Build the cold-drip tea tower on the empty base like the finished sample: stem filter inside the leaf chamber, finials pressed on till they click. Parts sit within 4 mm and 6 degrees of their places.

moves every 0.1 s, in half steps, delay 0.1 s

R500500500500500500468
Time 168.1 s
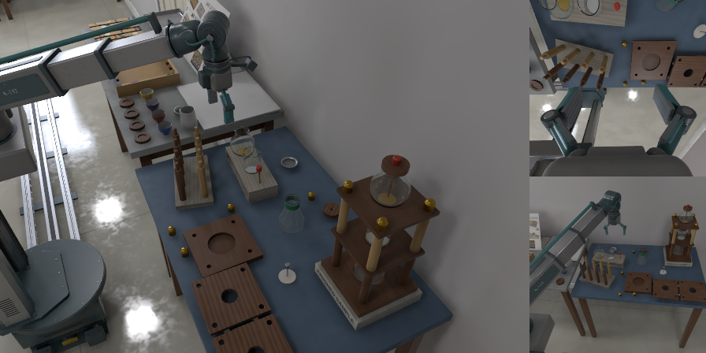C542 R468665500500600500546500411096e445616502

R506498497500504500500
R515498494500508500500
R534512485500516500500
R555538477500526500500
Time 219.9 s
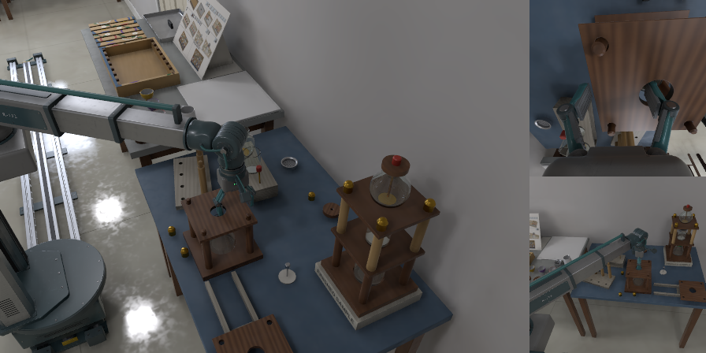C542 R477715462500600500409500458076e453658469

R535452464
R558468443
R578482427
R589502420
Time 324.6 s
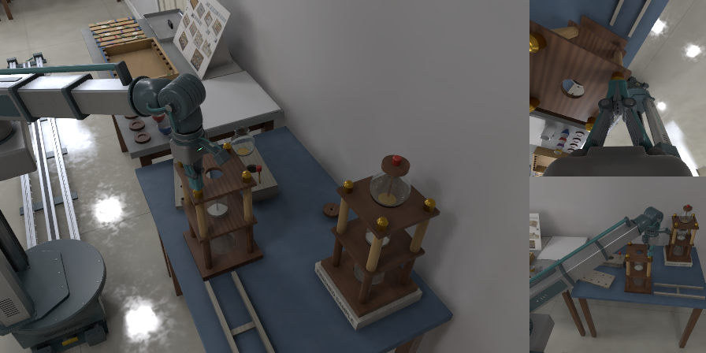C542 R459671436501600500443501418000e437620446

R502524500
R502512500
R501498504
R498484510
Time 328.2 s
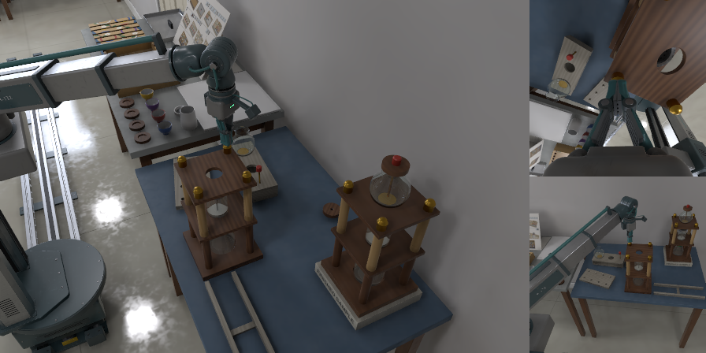C542 R473671477501600500443501418000e450621482

R502522500
R500510500
R500494500
R500476500
R500468500
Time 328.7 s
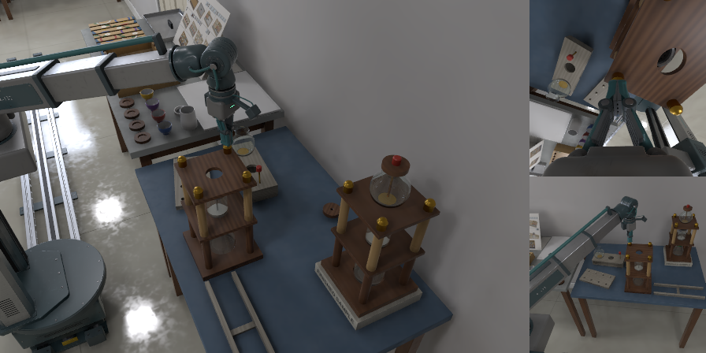C542 R473671477500600500443501418000e450620482

R498472500
hold
hold
hold
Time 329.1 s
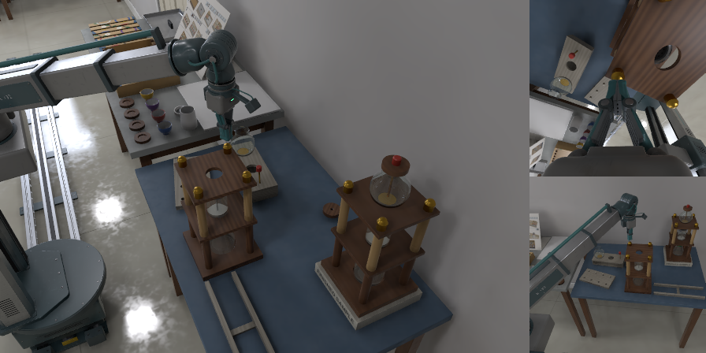C542 R473667477500600500443501418000e450617482

R498494514500500500540
R497494533500500500540
R496504563500500500540
R493522588500500500540
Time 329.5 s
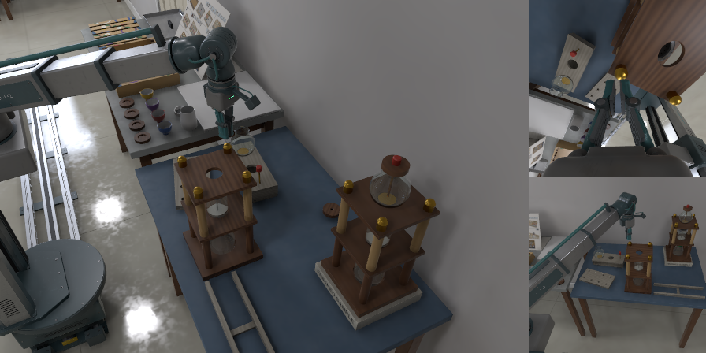C542 R473666482500600500443501418019e449616486

R492540606500500500540
R492552617500500500538
R494560618
R498566618
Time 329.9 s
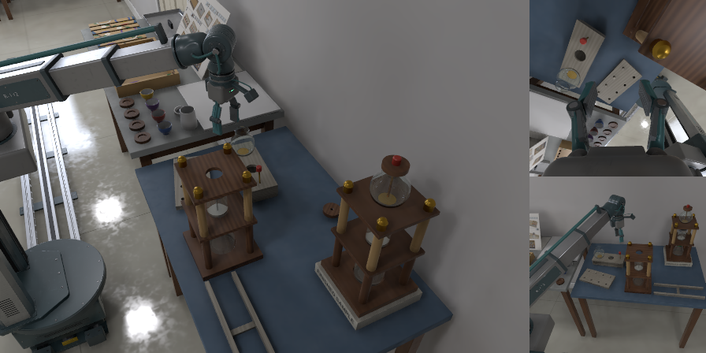C542 R472674501500600500443500418071e447623503

R504572615
R509576612
R515576611500500500500
R519576610
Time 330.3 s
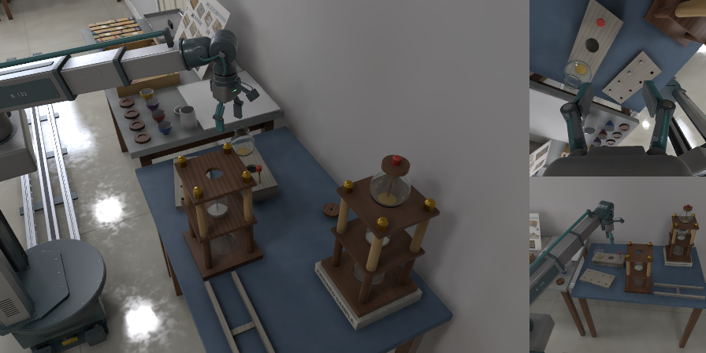C542 R473686520500600500443500418070e448634520

R521576610
R521574610
R521574608
R520574604
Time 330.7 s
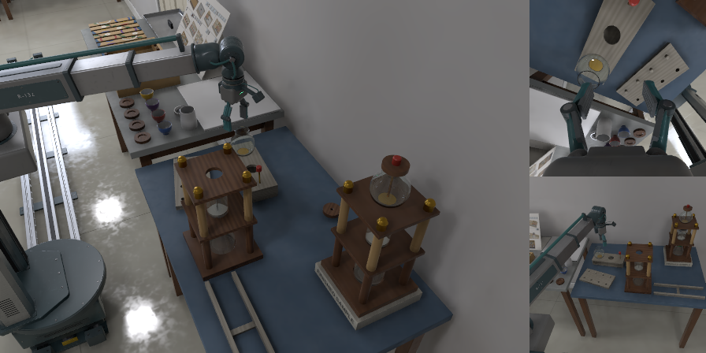C542 R476699539500600499443500418070e451645536

R515570587
R512564565
R506560538
R503558518
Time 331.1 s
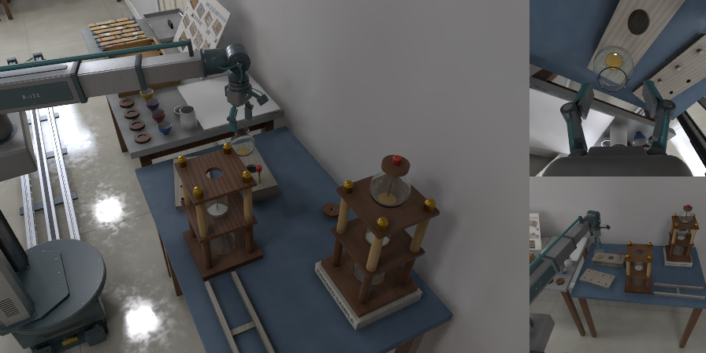C542 R478711551500600500443500418070e454655547

R501552506
R500540500
R500526500
hold
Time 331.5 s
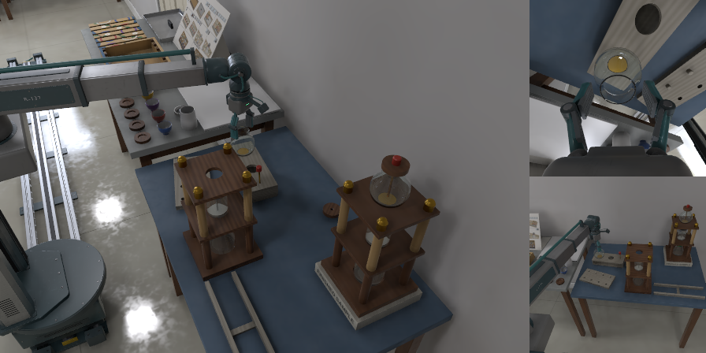C542 R479718552500600500443500418070e454662548

hold
hold
R500500498500500500473
hold
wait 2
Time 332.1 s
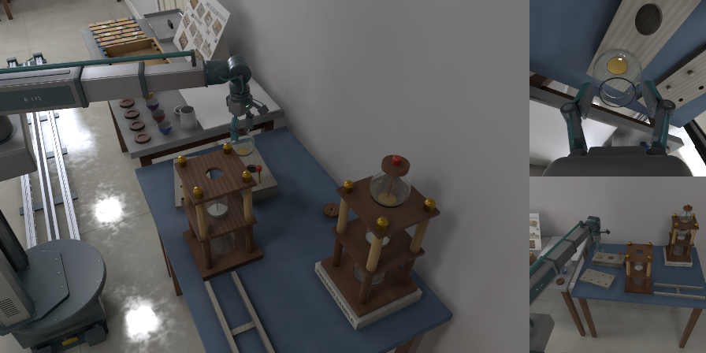C542 R479719552500600500443500418065e454662547

hold
hold
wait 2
R500496500500500500493
R500474500500500500504
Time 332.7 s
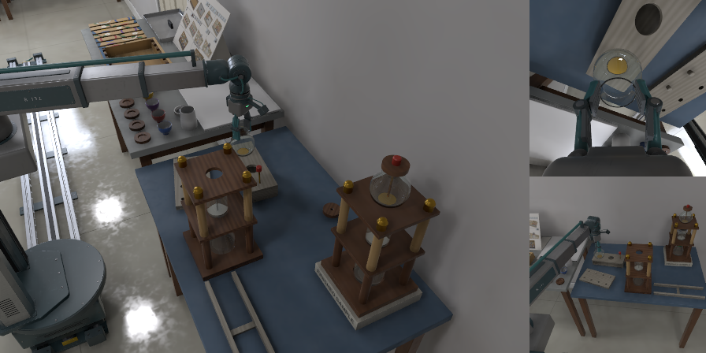C542 R479719552500600500443500418049e454662547

R500444498
R498412490
R496394474
R491388453
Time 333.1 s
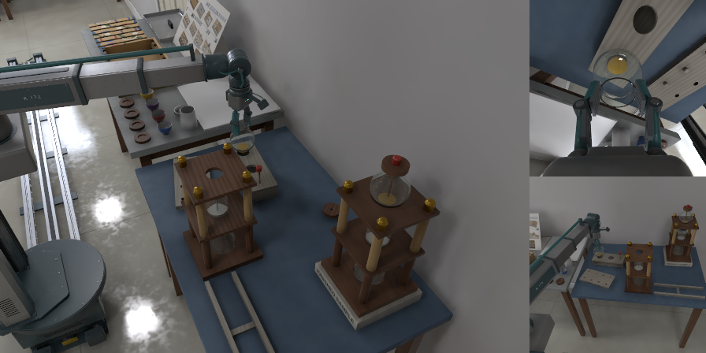C542 R478709551500600500443500418049e454651546

R486390433
R483396418
R484402407
R485406403
